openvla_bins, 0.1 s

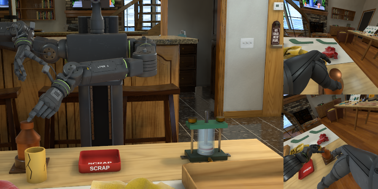R -384 -90 1311, 73 66 -17, -57 45 -69, 81, tips 13 -10 103, 18 89 104, 3 90 105, -11 90 102, -24 88 86. L -347 67 1144, -69 72 -4, -22 -17 96, 42, tips 12 -2 105, 13 -76 105, 5 -36 61, -8 -33 53, -18 -33 48. Base. Camera 447, -1 -98 -19

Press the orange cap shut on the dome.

128 128 128 128 128 128 255 128 128 128 128 128 128 128 128 128 128 128 128 128 128 128 144 128 133 129 124 126 134 128 128 128 128 128 128 128 128 128 128 128 129 128 128 128 128 128 128
